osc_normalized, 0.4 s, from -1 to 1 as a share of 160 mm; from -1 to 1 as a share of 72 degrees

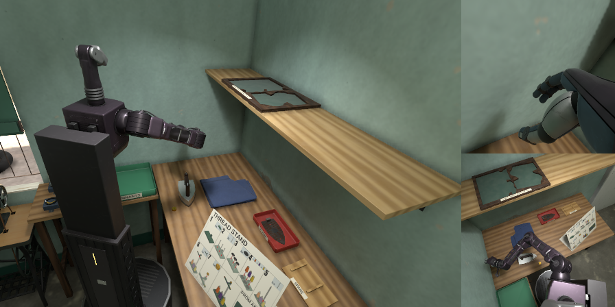R 606 -127 271, 47 13 -87, 86 -31 42, 47, tips 13 9 105, 20 69 106, 5 69 105, -8 33 56, -18 33 50. Base. Camera -804 -671 1048, 85 12 -51, 19 -98 8

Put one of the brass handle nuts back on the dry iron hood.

[-0.337, -0.234, -0.256, -0.067, 0.206, 0.021, -0.16, 0.000, 0.000, 0.000, 0.000, 0.000, 0.000, 0.000, 0.000, 0.000, 0.000, 0.000, 0.000, 0.000, 0.000, 0.000, 0.000, 0.000, 0.000]
